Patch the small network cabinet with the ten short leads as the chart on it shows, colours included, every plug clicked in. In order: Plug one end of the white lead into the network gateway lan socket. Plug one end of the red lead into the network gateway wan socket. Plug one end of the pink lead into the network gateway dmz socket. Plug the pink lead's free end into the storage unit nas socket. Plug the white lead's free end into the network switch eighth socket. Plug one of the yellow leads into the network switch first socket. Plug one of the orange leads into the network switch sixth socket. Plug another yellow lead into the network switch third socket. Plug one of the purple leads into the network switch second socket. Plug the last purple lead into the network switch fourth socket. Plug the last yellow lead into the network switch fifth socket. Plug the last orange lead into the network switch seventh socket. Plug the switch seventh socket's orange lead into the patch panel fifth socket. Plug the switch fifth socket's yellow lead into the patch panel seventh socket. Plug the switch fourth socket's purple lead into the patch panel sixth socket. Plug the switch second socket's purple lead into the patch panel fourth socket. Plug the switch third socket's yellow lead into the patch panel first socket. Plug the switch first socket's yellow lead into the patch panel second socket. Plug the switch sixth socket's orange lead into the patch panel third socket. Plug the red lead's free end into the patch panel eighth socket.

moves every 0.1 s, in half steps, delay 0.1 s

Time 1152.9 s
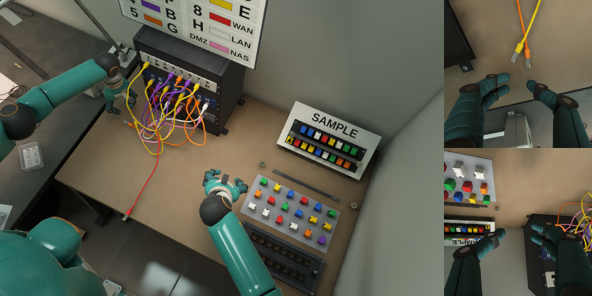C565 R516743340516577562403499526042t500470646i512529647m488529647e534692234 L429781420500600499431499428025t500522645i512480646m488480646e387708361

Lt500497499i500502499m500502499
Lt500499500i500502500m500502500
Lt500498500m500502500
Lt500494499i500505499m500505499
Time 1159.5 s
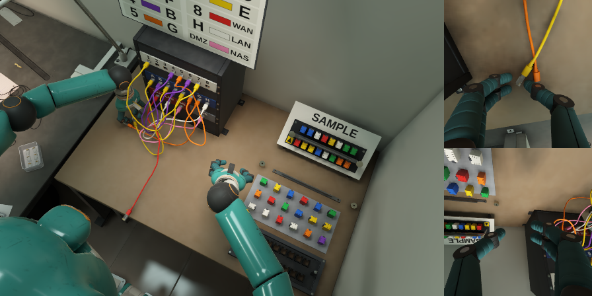C565 R520743347516577562403499526042t500470646i512529647m488529647e538692242 L435789416500600500432500427019t500518645i512482647m488482647e376714374

L498504496500498500500t500496500i500505500m500505500
L495504496
Lt500496500i500505500m500505500
Lt500496500i500505500m500505500
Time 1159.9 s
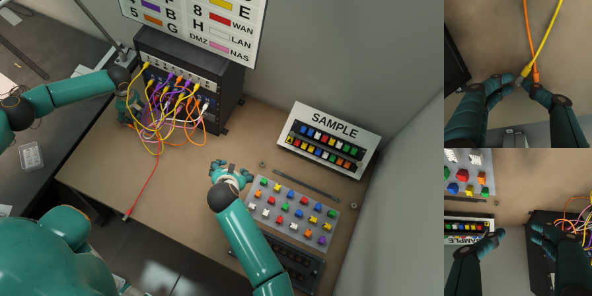C565 R520743347516577562403499526042t500470646i512529647m488529647e538692242 L435789416501600500433501426012t500515645i512486647m488486647e374714374

L497504499499498503500t500496500i500505500m500505500
Lt500496500i500505500m500505500
Lt500496500i500505500m500505500
Lt500496500i500505500m500505500
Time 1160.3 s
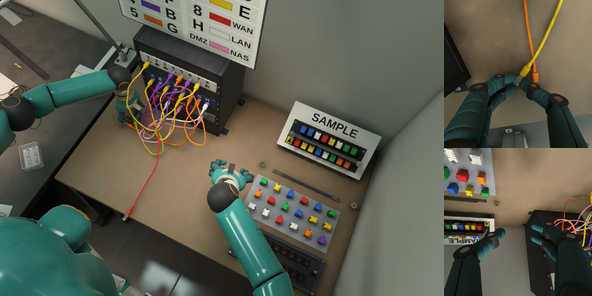C565 R520743347516577562403499526042t500470646i512529647m488529647e538692242 L435789416500600500433500425003t500510645i512489647m488492647e375714374

Lt500498499i500503499m500502499
Lt500493497i500507497m500504498
Lt500489494i500511495m500507496
Lt500488494i500511495m500507496
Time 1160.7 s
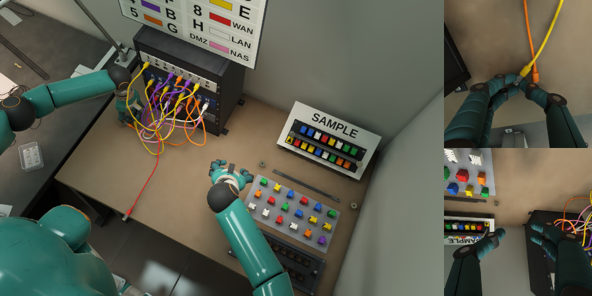C565 R520743347516577562403499526042t500470646i512529647m488529647e538692242 L435789416500600500433500425000t500508645i512490647m488497645e375714374

Lt500488494i500512495m500507497
Lt500489495
L497500499i500513495
L491482500t500490495m500504498
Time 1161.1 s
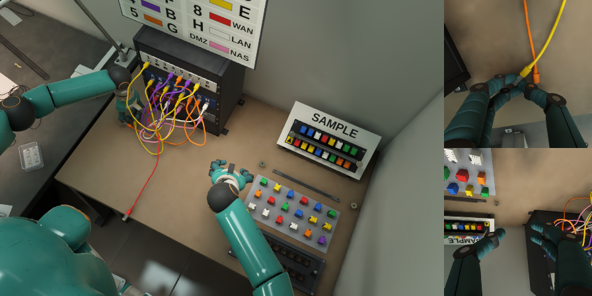C565 R520743347516577562403499526042t500470646i512529647m488529647e538692242 L435789416500600500433500425000t500507644i512490647m488499644e375714374

L482464505
L464464510
L450480508
L441488504
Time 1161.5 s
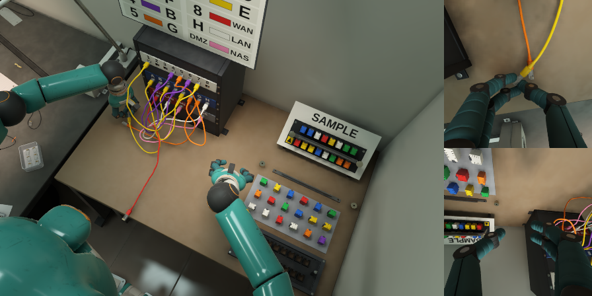C565 R520743347516577562403499526042t500470646i512529647m488529647e538692242 L429783417500600500433500425000t500507644i512491647m488499644e369712376

L443488498
L448490487e437488508
L457496478
L475498482
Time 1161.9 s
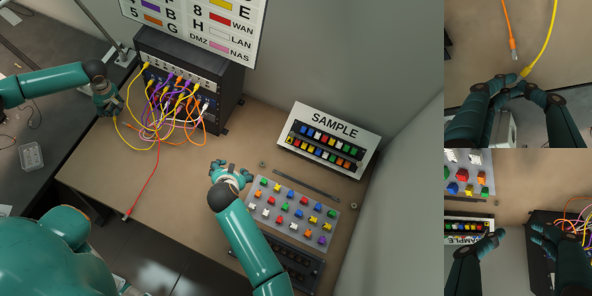C565 R520743347516577562403499526042t500470646i512529647m488529647e538692242 L417780416500600501433500426000t500507644i512491647m488499644e355710379

hold
hold
hold
hold
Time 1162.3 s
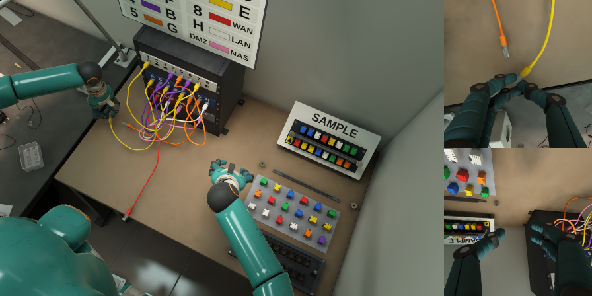C565 R520743347516577562403499526042t500470646i512529647m488529647e538692242 L415780414500600500433500426000t500507644i512491647m488499644e351709379

B499500500
B491500500
B480500500
B474500500
B480500500
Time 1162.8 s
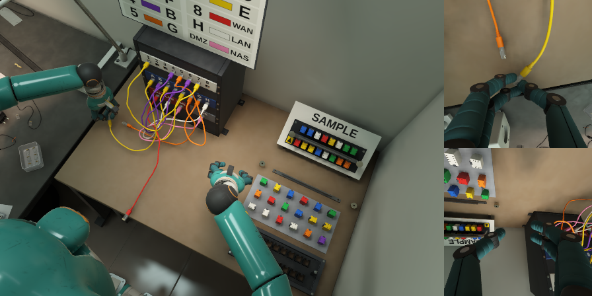C565 R519744345516577562403499526042t500470646i512529647m488529647e536692238 L414781412499600500433499426000t500507644i512491647m488499644e349710375

hold
hold
hold
hold
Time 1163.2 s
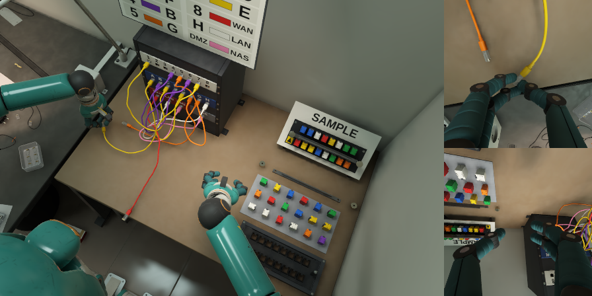C565 R516744340516577562403499526042t500470646i512529647m488529647e534692234 L411781407499600500433500425000t500507644i512491647m488499644e346710371

Lt500490496i500514494
hold
hold
hold
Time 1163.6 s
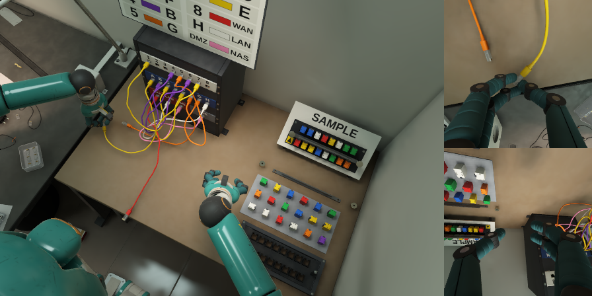C565 R516743339516577562403499526042t500470646i512529647m488529647e534692234 L411780406500600500433500426000t500507645i512491647m488499644e346709371

hold
hold
R488500502503486489500 L488478477
R473502505505470479500 L474456450
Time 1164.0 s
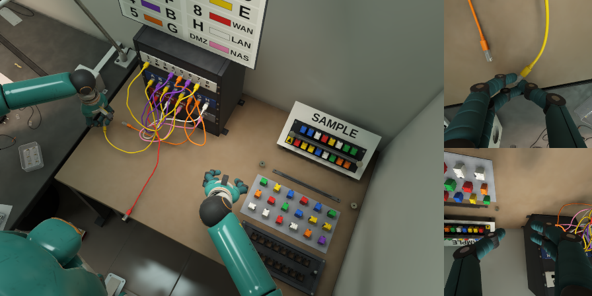C565 R516743339516576562403500525042t500470646i512529647m488529647e534693234 L411780406499600500433500425000t500507645i512491647m488499644e344709371

R463502506508458471500 L463446429
R459500508510454468500 L464448419500498500500
R455502508511452465500 L501442425498494501500
R455502510512452462500 L546440433498490501500
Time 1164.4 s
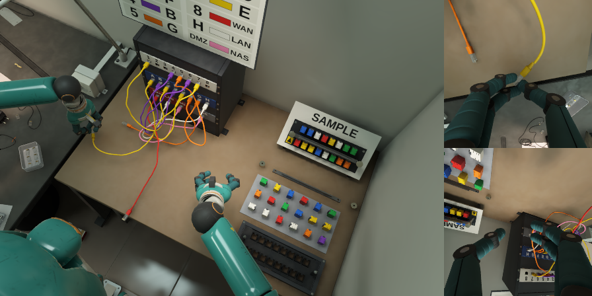C565 R508743341512569571403522494042t500470646i512529647m488529647e534694233 L404768390500600501434501425000t500507645i512491647m488499644e333703371

R458502511514454461500 L578444437498490501500e562480510
R459502508514456461500 L589452438500490500500e579484508
R456500507515456460500 L593456436500490500500e587486506
R455502508515456460500 L589460437499490498500
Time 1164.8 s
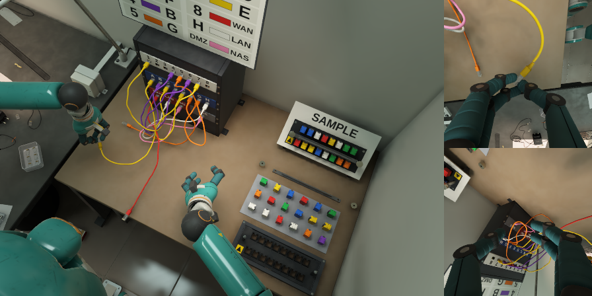C565 R499743343506561579418548469042t500470646i512529647m488529647e534696234 L419757378500600501439500421000t500507645i512491647m488499644e344700372

R455502510517458459500 L578464446499490498500
R457500509520458460500 L562468459500492500500
R457502509520460460500 L534484475
R455502510521462458500 L511494492
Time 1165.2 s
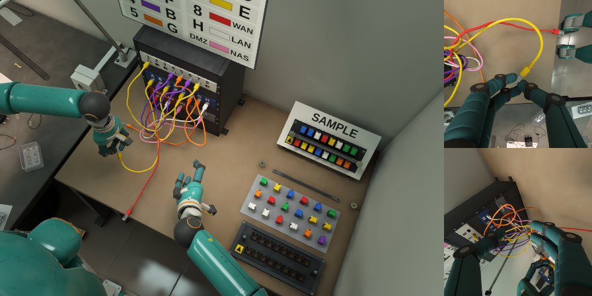C565 R489743346496550587450574455042t500470646i512529647m488529647e534699235 L435749366500600500445500416000t500507645i512491647m488499644e361698372

R454502511521464458500
R454502511523464458500
R455502510525466457500
R457502509527468457500
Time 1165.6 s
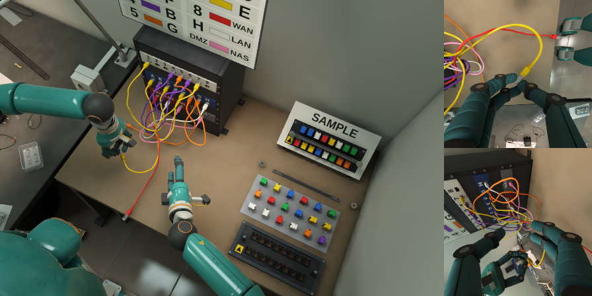C565 R478744348484537591495592461042t500470646i512529647m488529647e533706239 L437749365500600500445500416000t500507645i512491647m488499644e362698372

R455500510530468457500
R454502511530468457500
R454502511531472456500
R455502512534474457500
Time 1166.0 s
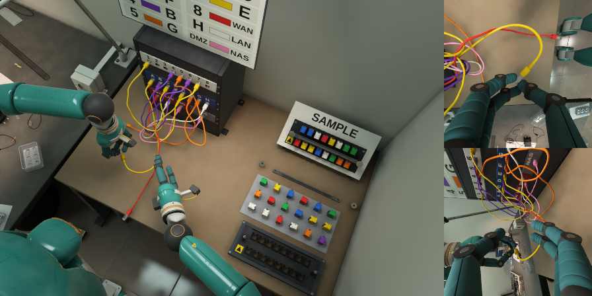C565 R468744351472525593533593485042t500470646i512529647m488529647e531713242 L437749365500600500445500416000t500507645i512491647m488499644e362698372

R452502512534474457500
R452502512537476458500
R452500512539478459500
R454502511538480460500
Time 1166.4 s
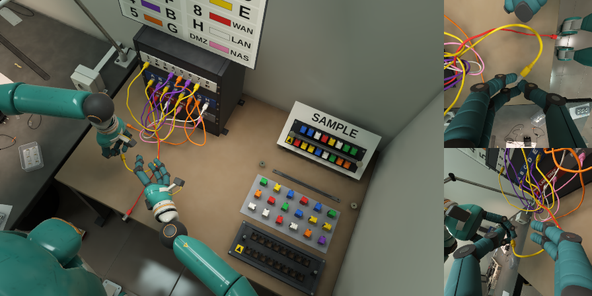C565 R457744353461511591561577517042t500470646i512529647m488529647e527723246 L437749365500600500445500416000t500507645i512491647m488499644e362698372

R460500510534484466500
R468500508529488474500
R482502505517494484500
hold
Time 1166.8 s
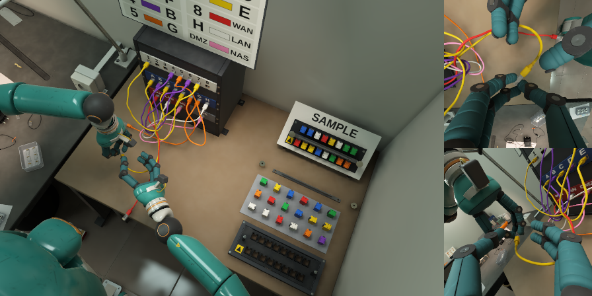C565 R449744355452500588574554540042t500470646i512529647m488529647e523731247 L437749365500600500445500416000t500507645i512491647m488499644e362698372

hold
hold
R492508497492504511500t500509500i500491500m500491500
R483518493486508521500t500504499i500497499m500497499
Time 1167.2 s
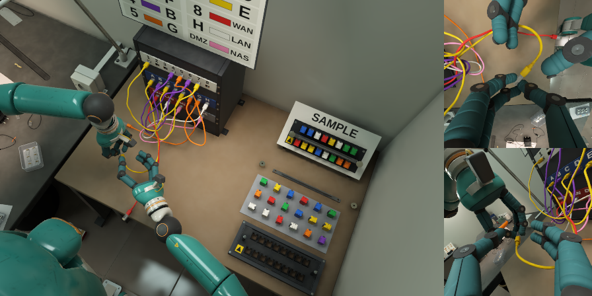C565 R448744355452500588574554540041t500470646i512529647m488528647e523731247 L437749365500600500445500416000t500507645i512491647m488499644e362698372

R477522491484510526500t500515496i500488497m500489497
R477524491484510526500t500505500i500495500m500495500
R476524492483510527500m500497501
R478522496484510526500t500500502i500498501m500498501
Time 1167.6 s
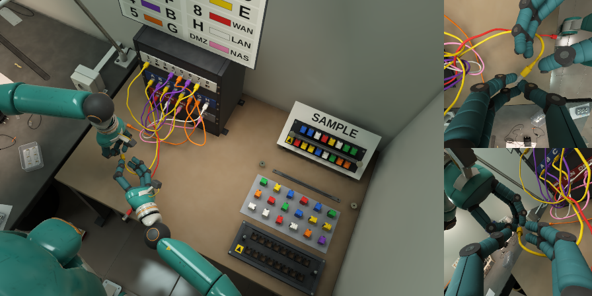C565 R443750354459502591563574526022t500481645i512520646m488520646e520737249 L437749365500600500445500416000t500507645i512491647m488499644e362698372

R476516515490508519500t500506499i500495499m500495499
R477510530494504510500t500520492i500485495m500485495
R487504523t500504499i500497500m500497500
Rt500494502i500503501m500503501
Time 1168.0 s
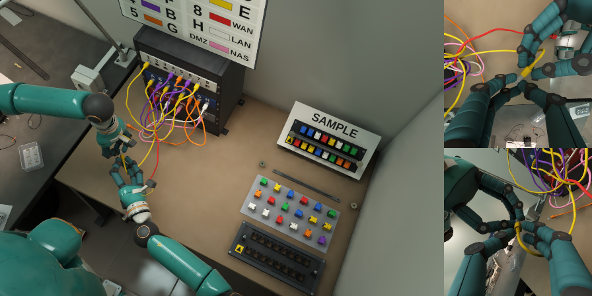C565 R439752357462503593556581520004t500491642i512512644m488512644e516741253 L437749365500600500445500416000t500507645i512491647m488499644e362698372

Rt500489504i500505502m500507503 Li500515493m500505498
R500498500m500506502
Rt500498501
hold
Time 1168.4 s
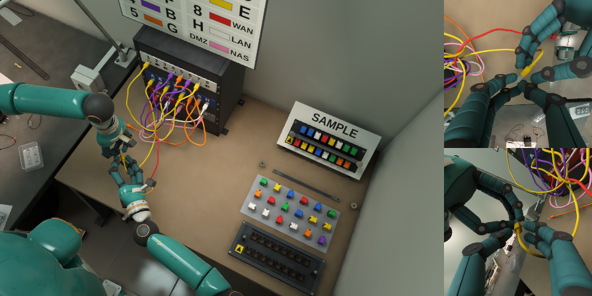C565 R439752357463504593556580520018t500482645i512517646m488518647e516741254 L437749365500600500445500416000t500507645i512491647m488499644e362698372

Rt500507500i500491500m500511499
Rt500515496i500478490m500514499
Rt500514497i500478490
Rt500511496i500479488m500507500
Rt500517493i500479488
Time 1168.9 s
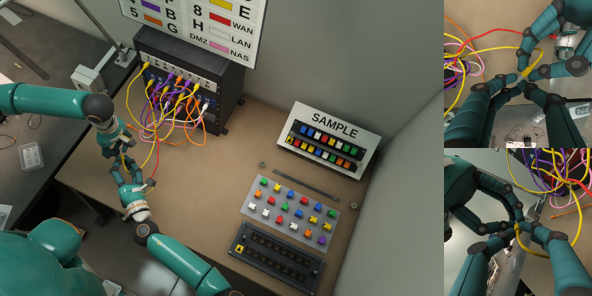C565 R439752358462503593556580520013t500490645i512509645m488531646e516741254 L437749365500600500445500416000t500507645i512491646m488500644e362698372

Rt500518492
hold
Rt500516493
Rt500515493
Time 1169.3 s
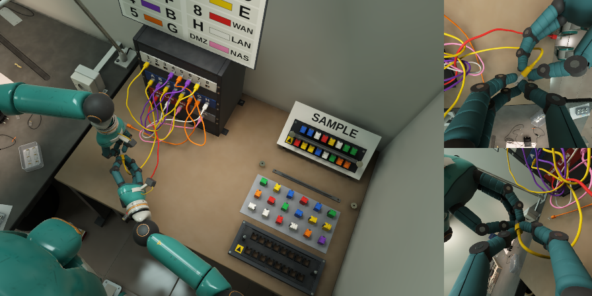C565 R439752358462503593556580520012t500492645i512510645m488532646e516741254 L437749365500600500445500416000t500508645i512491646m488500644e362698372

L500500500
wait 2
Lt500495498i500507497m500502499
Lt500501500i500501500m500501500
Lt500501500i500499500m500498500
Lt500502500i500497500m500497500
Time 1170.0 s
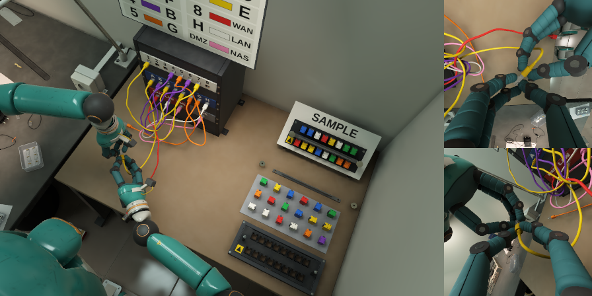C565 R439752357462503593556580520012t500492645i512510645m488532646e516741254 L437749365500600500445500416000t500509646i512490647m488499644e362698372

Lt500503500i500496500m500496500
Lt500508500i500492500m500489501
Lt500516500i500485500m500482502
Lt500512500i500489500m500483502
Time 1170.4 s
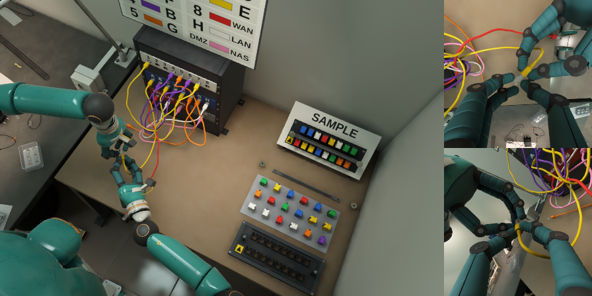C565 R439752357462503593556580520012t500492645i512510645m488533646e516741254 L437749365500600500445500416014t500516645i512482647m488489645e362698372

Lt500510500i500494500m500488501
R499500503 Lt500506500
Lt500505500
hold
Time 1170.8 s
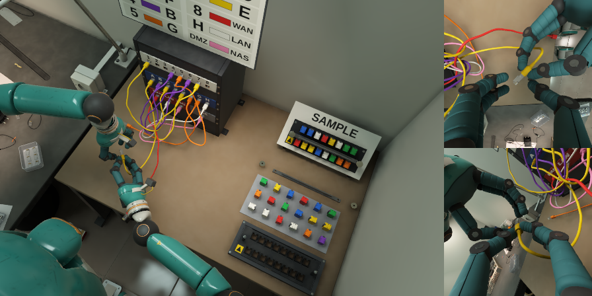C565 R439752358462503593556580520012t500492645i512510645m488533646e516741254 L437749365500600500445500416031t500526645i512476647m488478646e362698372

L500482500
L500450500t500500501
L479442511502500499500t500498500m500499500
L439464530502504499500t500497500
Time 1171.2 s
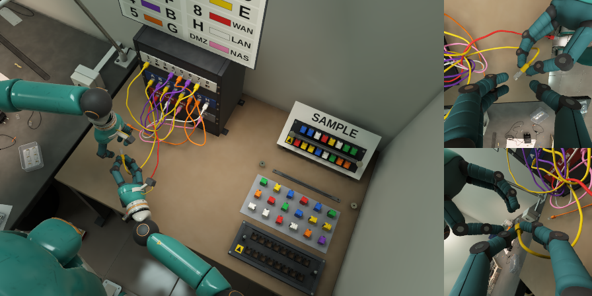C565 R439752358462503593556580520012t500492645i512510645m488533646e516741254 L436742365500600500445500416034t500528646i512476647m488477646e363695372

R501486506496506509500 L423486538505518497500
R505462518485514524500 L434498533513538495500
R509440529478522536500 L449504524520552494500t500499500
R511428535476528544500 L457506520522556495500
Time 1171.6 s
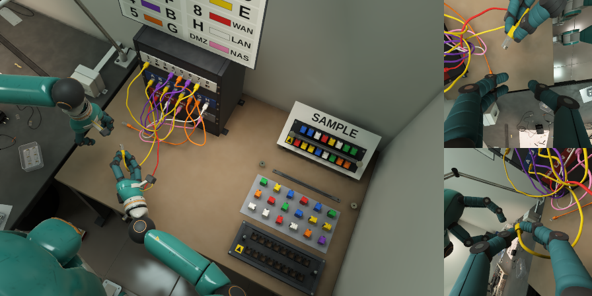C565 R440745361471506595544590507012t500492645i512510645m488533646e516738260 L421739373505599510426510433032t500525645i512476647m488476646e344692373

R511422537477532551500 L456506519522556495500e430490491
R509420538479532551500 L454506520523556497500
R508422537482532552500 L455506521524556499500
R508424537484534551500 L459506521525554500500
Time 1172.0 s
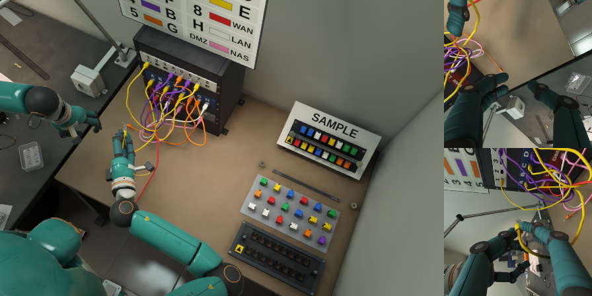C565 R443728370490514599505599487012t500492645i512510645m488533646e510736273 L411740378515596524406521473031t500525645i512476647m488476646e328691371

R512434544487534552500 L465506527528554501500
R517454554489536553500 L474508536529552503500
R524474564491538552500 L478508541529552503500
R528488576496538552500 L482506543531552504500
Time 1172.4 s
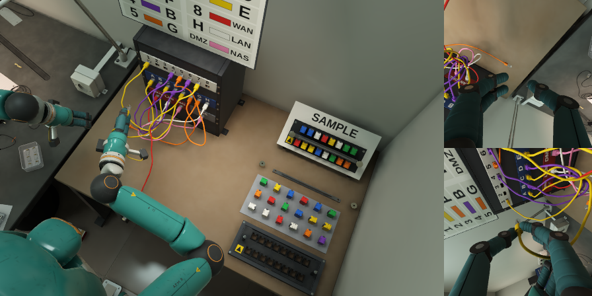C565 R446718379506521598467593482012t500492645i512510645m488533646e501737283 L406741384524590535403522511031t500525645i512476647m488476646e318690367

R533498584499530541500 L482508543532550506500
R538504593500516522500 L482508543533550507500
R540502594500508509500 L483506541533546507500
R535502583 L486506534529538508500
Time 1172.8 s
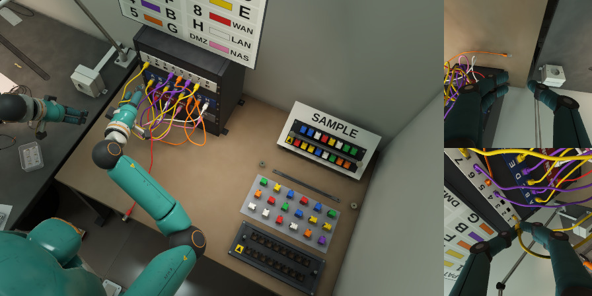C565 R454718398518526595442581489012t500492645i512510645m488533646e490737293 L402743394536581546414509550031t500525645i512476647m488476646e308689363

R528502567 L490504523519524506500
R521502548 L494502510508510503500
R513500529
L502500499
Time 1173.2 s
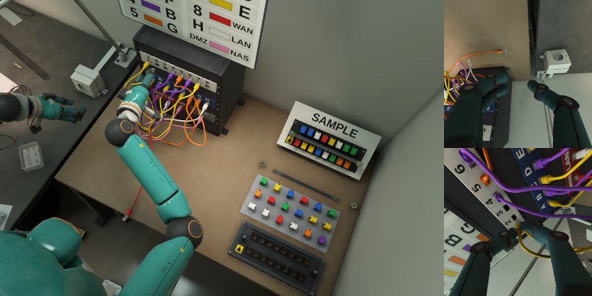C565 R460718411519526595441580490013t500492645i512510645m488533646e488731298 L400743399540577550422500563031t500525645i512476647m488476646e303688360

hold
L500500500
hold
R502500504502498499500
R507502510504496498500
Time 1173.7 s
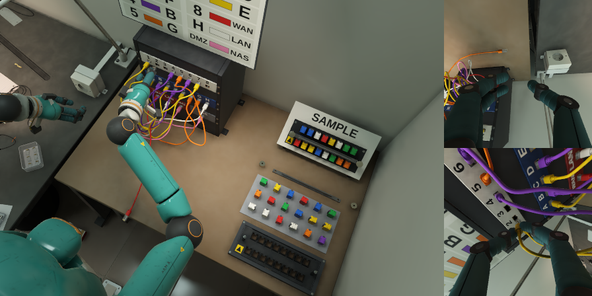C565 R460718412518526595442580490013t500492645i512510645m488533646e488730298 L400743399540577550422500563031t500525645i512476647m488476646e303688360

R510504511502496499500
R507502510
R505498506
R505496502
